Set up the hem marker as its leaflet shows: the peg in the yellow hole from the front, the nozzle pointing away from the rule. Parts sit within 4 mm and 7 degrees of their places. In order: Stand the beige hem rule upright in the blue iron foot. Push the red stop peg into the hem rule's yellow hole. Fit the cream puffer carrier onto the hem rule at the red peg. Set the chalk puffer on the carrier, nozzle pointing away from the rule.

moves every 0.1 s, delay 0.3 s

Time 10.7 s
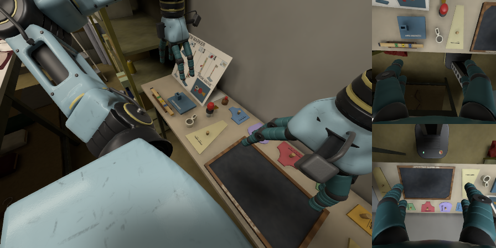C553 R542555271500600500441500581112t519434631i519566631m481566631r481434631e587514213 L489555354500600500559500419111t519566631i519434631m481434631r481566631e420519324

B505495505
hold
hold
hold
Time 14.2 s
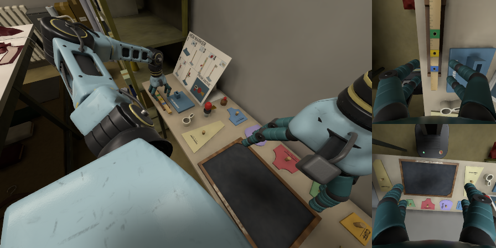C553 R543554271500600500441500581112t519434631i519566631m481566631r481434631e591514212 L460621394500600500585500552053t519535631i519466631m481466631r481534631e426532333

L501520498
L501527499t500495500
L500527499t500495500i500505500m500505500r500495500
L500522498t500495500i500505500m500505500r500495500
L500516498t500495500i500505500m500505500r500495500
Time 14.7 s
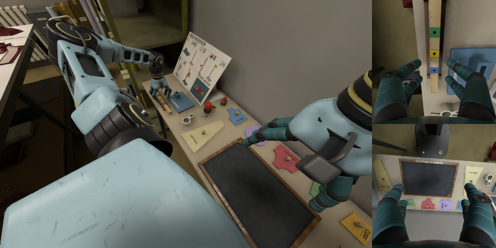C553 R543554271500600500441500581112t519434631i519566631m481566631r481434631e591514213 L461625393500600499585500552045t519531631i519469631m481469631r481531631e426534334

Lt500495500i500505500m500505500r500495500
Lt500495500i500505500m500505500r500495500
Lt500495500i500505500m500505500r500495500
Lt500495500i500505500m500505500r500495500
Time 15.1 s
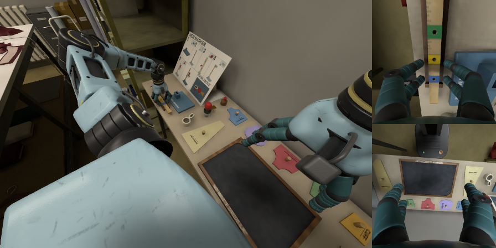C553 R543554271500600500441500581112t519434631i519566631m481566631r481434631e591514212 L461633393500600499585501552035t519525631i519474631m481474631r481526631e428538336

Lt500495500i500505500m500505500r500495500
Lt500495500i500505500m500505500r500495500
Lt500495500i500505500m500505500r500495500
Lt500500499i500499500m500499500r500495500
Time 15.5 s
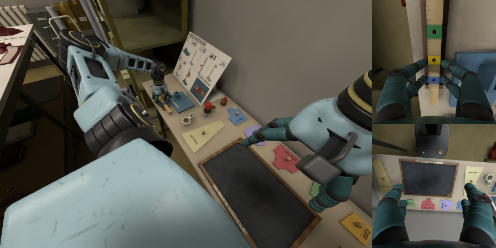C553 R543554271500600500441500581112t519434631i519566631m481566631r481434631e591514212 L461633393500600499585500552023t519519631i519480631m481480631r481520631e428539336

Lt500494498i500508498m500508498r500493498
L499498499t500485493i500522490m500522490r500479490
L499488499t500477489i500535481m500535481r500468482
L500476499501498500500t500476488i500537478m500537478r500466479
L500467499502490497500m500536478
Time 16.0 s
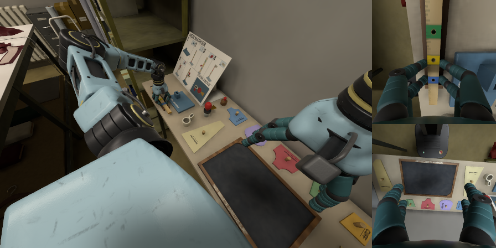C553 R543554271500600500441500581112t519434631i519566631m481566631r481434631e591514212 L461633393500600499585500552018t519516631i519482631m481482631r481516631e428539336

L500464501503478493500i500536478
L499465503504466489500
L500467505503457486500
L500469506502452483500
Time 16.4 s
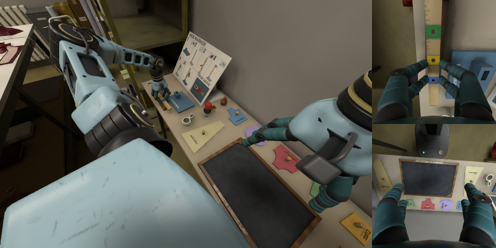C553 R543555271500600500441500581112t519434631i519566631m481566631r481434631e590514212 L461625393502600501581498558015t519515630i519483631m481483631r481515630e427535334

L501470506500451481500
L501470506498451480500
L502471506496452479500
L503473506494453477500
